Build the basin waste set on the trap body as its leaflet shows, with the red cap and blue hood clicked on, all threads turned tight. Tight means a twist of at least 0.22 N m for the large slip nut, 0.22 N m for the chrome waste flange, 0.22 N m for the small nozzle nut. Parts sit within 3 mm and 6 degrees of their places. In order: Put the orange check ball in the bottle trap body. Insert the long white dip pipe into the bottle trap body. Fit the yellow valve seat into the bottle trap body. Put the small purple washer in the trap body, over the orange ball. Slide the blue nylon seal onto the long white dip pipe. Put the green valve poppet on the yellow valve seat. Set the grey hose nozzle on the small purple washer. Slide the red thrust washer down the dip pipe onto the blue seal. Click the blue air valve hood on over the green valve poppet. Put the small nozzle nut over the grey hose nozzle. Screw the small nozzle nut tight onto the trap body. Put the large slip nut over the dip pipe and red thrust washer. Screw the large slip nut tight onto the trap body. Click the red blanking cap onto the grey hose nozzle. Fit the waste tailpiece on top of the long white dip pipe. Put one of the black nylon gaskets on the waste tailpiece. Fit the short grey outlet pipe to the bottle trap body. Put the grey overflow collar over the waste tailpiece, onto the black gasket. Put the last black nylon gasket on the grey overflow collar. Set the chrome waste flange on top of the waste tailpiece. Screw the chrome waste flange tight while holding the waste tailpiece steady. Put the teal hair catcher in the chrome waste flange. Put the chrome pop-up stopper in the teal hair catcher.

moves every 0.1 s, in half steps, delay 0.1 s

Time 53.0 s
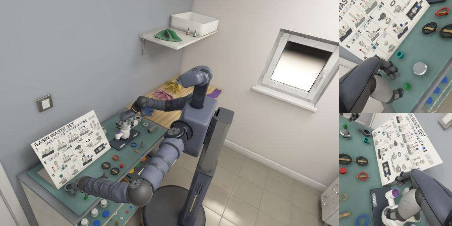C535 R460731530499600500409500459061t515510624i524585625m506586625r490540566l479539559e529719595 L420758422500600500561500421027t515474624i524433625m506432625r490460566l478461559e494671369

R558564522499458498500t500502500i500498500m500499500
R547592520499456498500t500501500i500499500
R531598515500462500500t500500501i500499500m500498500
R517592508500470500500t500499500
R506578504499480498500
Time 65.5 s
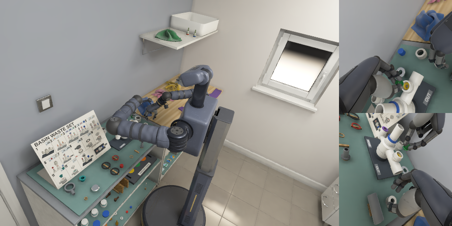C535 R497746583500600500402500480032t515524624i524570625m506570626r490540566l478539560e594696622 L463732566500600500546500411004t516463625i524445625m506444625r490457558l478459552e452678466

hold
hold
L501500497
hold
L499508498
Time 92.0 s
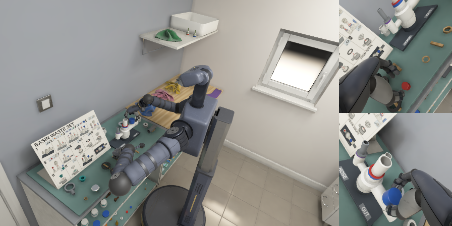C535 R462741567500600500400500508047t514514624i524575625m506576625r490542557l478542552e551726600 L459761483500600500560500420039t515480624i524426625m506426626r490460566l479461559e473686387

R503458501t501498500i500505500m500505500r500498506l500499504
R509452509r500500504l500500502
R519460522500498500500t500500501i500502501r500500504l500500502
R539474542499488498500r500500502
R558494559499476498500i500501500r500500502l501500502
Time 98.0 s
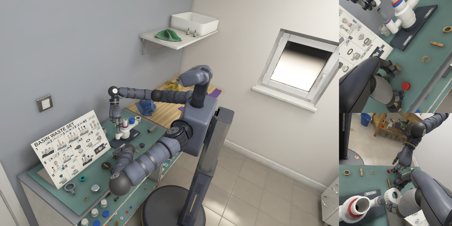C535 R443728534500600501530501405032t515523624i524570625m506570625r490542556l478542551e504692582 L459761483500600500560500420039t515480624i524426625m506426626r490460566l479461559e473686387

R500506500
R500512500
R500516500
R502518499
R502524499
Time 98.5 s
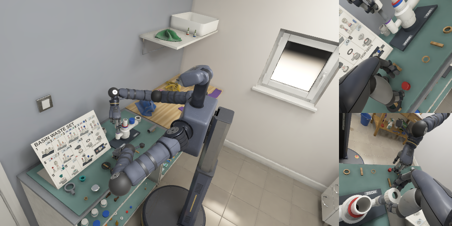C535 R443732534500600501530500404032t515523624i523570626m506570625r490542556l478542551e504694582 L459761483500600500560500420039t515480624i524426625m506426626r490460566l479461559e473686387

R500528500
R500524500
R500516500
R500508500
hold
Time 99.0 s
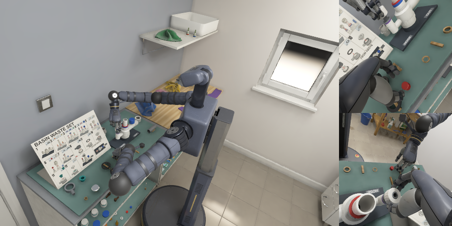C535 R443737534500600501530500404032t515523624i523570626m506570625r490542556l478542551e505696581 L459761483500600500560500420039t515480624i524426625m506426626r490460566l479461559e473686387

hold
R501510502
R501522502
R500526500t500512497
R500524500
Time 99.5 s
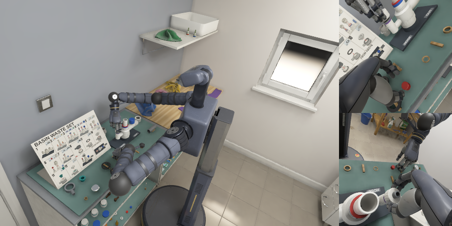C535 R443741534500600501530501404032t515523624i523570625m506570625r490542556l478542551e505698581 L459761483500600500560500420039t515480624i524426625m506426626r490460566l479461559e473686387

R500520500
R500512500500504500500
R500504500500522500500t500513497
R500502500500546500500t501515497i499491498m501494498
R498504501500570500500t501517496e546528552
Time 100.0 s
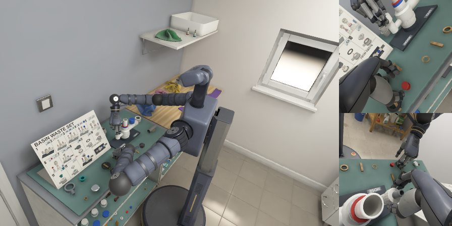C535 R443743534501600501513501401032t514523624i524569625m506570625r490542556l478542551e509702584 L459761483500600500560500420039t515480624i524426625m506426626r490460566l479461559e473686387

R498504501500590500500t501518496i499490498m500493498
R500504500500600500500t501518496
R500504500500600500500
R498504501500598500500
R498504501500598500500
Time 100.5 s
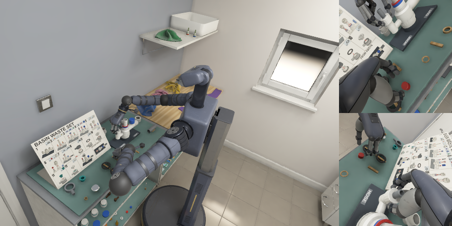C535 R443744534501600500431501427031t514523624i524569626m506569625r490542556l478542551e522708596 L459761483500600500560500420039t515480624i524426625m506426626r490460566l479461559e473686387

R500504500501598502500
R498504501503600501500t503518496i498491498
R498504501502600499500
R498504501500602500500
R498504501502602499500
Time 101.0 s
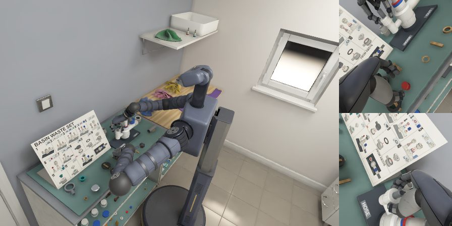C535 R443744534500600499401501512031t514523624i524569626m506569625r490542556l478542551e521716588 L459761483500600500561500420039t515480624i524426625m506426626r490460566l479461559e473686387

R498504501502598499500
R498504501502564499500
R500502500502524499500
Rt505518496
hold
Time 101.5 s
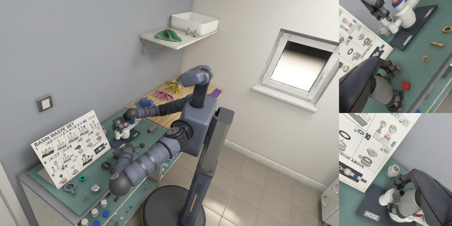C535 R443744534500600499417500556032t514522624i524569626m506569625r490542556l478542551e517719577 L459761483500600500560500420039t515480624i524426625m506426626r490460566l479461559e473686387

Rt504515497i499493498m500495498
R499502498502502499500t500506499i500497499m500498499
R501500497502500499500t499500500i500501500m500501500
R502500499502480499500t499498500i500502500m500502500
R502500499502456499500t499497500i500503500m500503500e515490542
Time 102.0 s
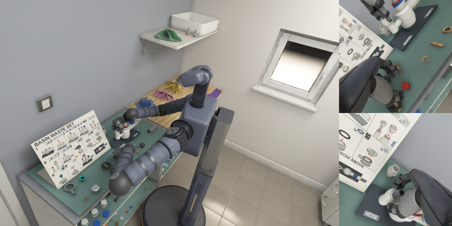C535 R443744534500600500414500551035t514521624i524571626m506571625r490542556l478542551e517719578 L459761483500600500560500420039t515480624i524426625m506426626r490460566l479461559e473686387

R503500501500428500500t500496500i500504500m500504500
R501500502500406500500t500496500i500505500m500505500r500498503l500499501
R502498504498396501500t501498500m500503500r500498506l501498505
R501498502497394499500r500499505l500498504
R499498503497396499500r500500503l501499506
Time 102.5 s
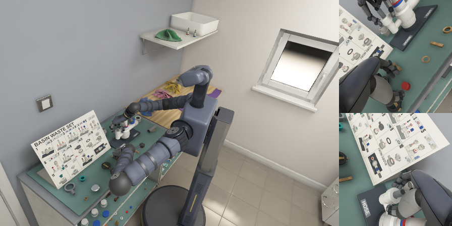C535 R443744534501600501405501469044t514517624i524576626m506576625r490541561l478540554e523713594 L459761483500600500560500420039t515480624i524426625m506426626r490460566l479461559e473686387

R498498501498400501500r500500502e491456528
R498498501498404501500r500500502l501499504
R497498503497406499500r500500502l500500502
R496498502497404499500r500500502
R498498501497400499500r500500502
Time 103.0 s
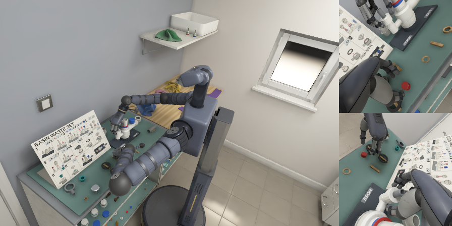C535 R443744534501600501466501406044t515517624i524577626m506576625r490541564l479539559e517704594 L459761483500600500560500420039t515480624i524426625m506426626r490460566l479461559e473686387

R499500498498394501500r500500502e434460438
R499500498500392500500
R497498499500394500500t500508500i500492500m500493500
R501500497500394500500t500502500i500498500m500499500e431440393
R502500499500412500500t501508499i500496499m500497499r500500499l500500499e445440404
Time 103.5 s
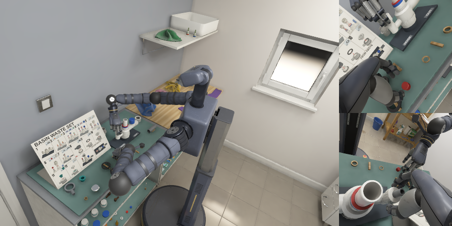C535 R443744534500600499561499421036t515521624i524572626m506572625r490541566l479539559e499691572 L459761483500600500560500420039t515480624i524426625m506426626r490460566l479461559e473686387

R499496503502450499500t501512497i499495498m500496498r500500497l500500497
R499498503503492501500t501517496i499492498m500492498l501500497e491484489
R501500502503526501500m500494499r500500497
R502500504502554499500i499491499m500494499r500500497l501501498
R501500502500580500500t502515497m500493499l500500498e543522599
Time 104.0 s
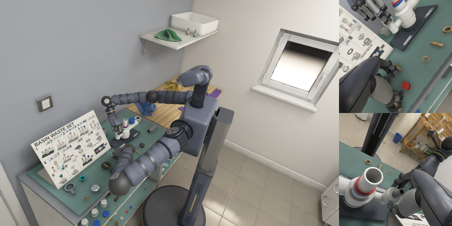C535 R442744534501600500561500421032t514524624i524572625m506571624r490541562l479540556e498688572 L459761483500600500560500420039t515480624i524426625m506426626r490460566l479461559e473686387

R503500501501596502500t503515497r500500497l500500498
R503500501500600500500l500500498
R503502501498600501500m500494498r500501497l500501498e562514588
R503502501499598503500
R503502501501592502500
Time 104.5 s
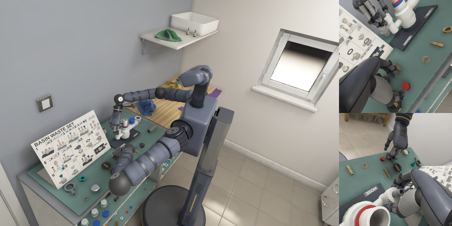C535 R442744534500600501476501403032t514524624i524571625m506570625r491541558l479541553e513691597 L459761483500600500560500420039t515480624i524426625m506426626r490460566l479461559e473686387

R502500499498584501500t504515496r499501498l500501498
R502500499498578501500e521474532
R501500497500574500500
R501500497500572500500
R503500497501574502500
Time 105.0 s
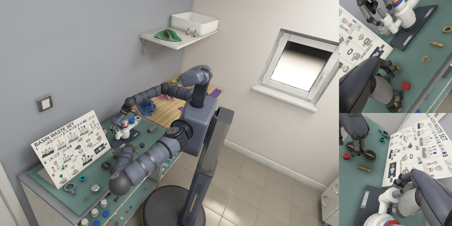C535 R443744534501600500417501444032t515524624i524571625m506570624r490542556l478542551e518687605 L459761483500600500560500420039t515480624i524426625m506426626r490460566l479461559e473686387

R503502497501584502500
R500502496500594500500
R500500496502600499500e464526450
R498500496503600501500
R498502496503600501500
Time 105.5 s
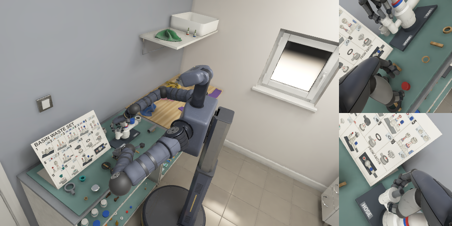C535 R443744534501600500404501526032t515524624i524571625m506570624r490542556l478542551e513694595 L459761483500600500560500420039t515480624i524426625m506426626r490460566l479461559e473686387

R498500496503596501500e455522421
R498500496502564499500
hold
hold
hold
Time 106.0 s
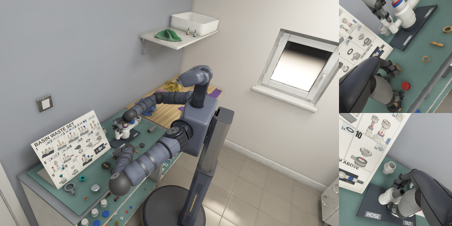C535 R443744534501600500426501567032t514524624i524571625m506570624r490542556l478542551e507697584 L459761483500600500560500420039t515480624i524426625m506426626r490460566l479461559e473686387

R499500498501502502500t504513498i499493499m500495499r500501500
R498500496500498500500t501505499i500497499m500498499
R499500498500478500500t500499500i500501500m500501500r500499500
R499500498500454500500t500498500i500502500m500502500r500499500
R499500498500428500500t500497500i500503500m500503500e528480556
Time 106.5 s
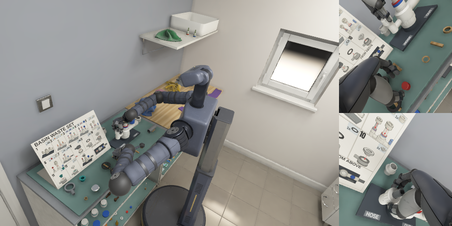C535 R443744534500600500416500554035t514522624i524572625m506572625r490542556l478542551e509697588 L459761483500600500560500420039t515480624i524426625m506426626r490460566l479461559e473686387

R501500502500410500500t500497500i500504500m500503500
R502498504500404500500t500497500i500503500
R501498502498402501500r500499502l500499501e535470552
R500498500498408501500t501498500m500501500r500499504l500498505
R499500503497414499500l501498505e515462528
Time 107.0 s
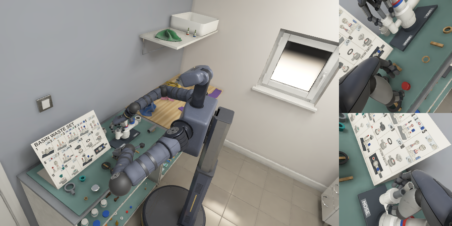C535 R443744534500600501404501471042t514518624i524576625m506575625r490541558l478540552e517689603 L459761483500600500561500420039t515480624i524426625m506426626r490460566l479461559e473686386

R499500503497420499500r500500506l501498504
R497498503498426501500l501500504
R499498503498428501500r500500504
R498498501498424501500l500500502
R498500501500422500500r500500502l500500501
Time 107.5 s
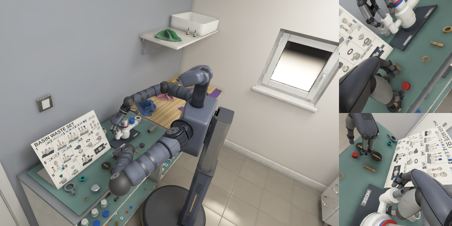C535 R443744534500600500448501415043t515518624i524576625m506576625r490540565l479539559e516686603 L459761483500600500560500420039t515480624i524426625m506426626r490460566l479461559e473686387

R497500499500418500500l500500501
R499500498500410500500m500501501
R499500498500404500500e444498425
R500500500500402500500
R500500500500400500500t500507500i500492500m500492500
